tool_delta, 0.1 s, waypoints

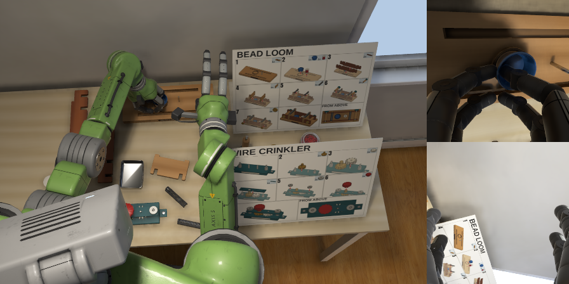R -9 1032 569, -5 34 94, 15 -93 35, 126, tips 18 -74 147, 18 74 147, -18 74 147, -18 -74 147. L -195 1430 700, 22 98 0, 97 -21 6, 1, tips 18 9 146, 18 -8 146, -18 -9 146, -18 8 146. Base. Camera 1469, 0 93 37, 100 0 0

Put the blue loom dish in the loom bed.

R501500500500500500500t500500500i500500500m500500500r500500500 L500500501500499500512t500506500i500493500m500494501r500507501 B500501500
